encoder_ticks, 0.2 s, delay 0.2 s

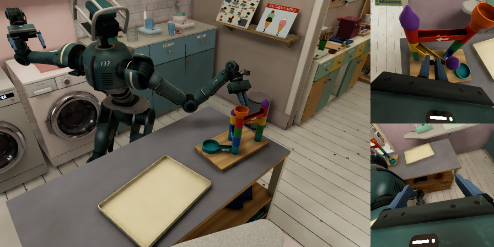R joints 59 79 10 124 -45 90 0, 265 -245 473, 41 73 -55, 89 -46 5, 110. L joints 151 141 -48 89 -128 110 -46, -75 737 217, 55 53 -64, 69 -72 0, 14. Torso joints 369. Base. Camera 1092 899 889, -76 -32 -57, -39 92 1
2714,2942,2162,3454,1532,3073,2052,110,3765,3649,1500,3055,596,3303,1520,14,369,0,0,2048

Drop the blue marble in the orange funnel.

2714,2942,2161,3453,1532,3072,2052,110,3715,3610,1404,3200,605,3273,1816,10,369,0,0,2048
